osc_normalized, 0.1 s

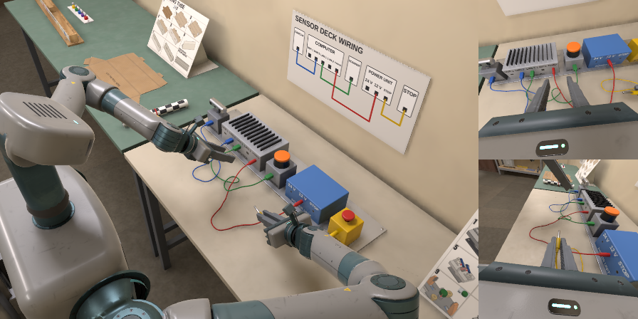R 585 76 101, 7 87 -49, 100 -8 0, 12. L 611 315 167, 76 -1 -65, 0 -100 2, 45. Base. Camera 46 -562 1100, 42 60 -68, 81 -58 -1

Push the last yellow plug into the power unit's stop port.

[0.032, -0.007, 0.002, 0.014, -0.005, -0.108, 1.00, 0.000, 0.000, 0.000, 0.000, 0.000, 0.000, 0.30, 0.000, 0.000, 0.000]
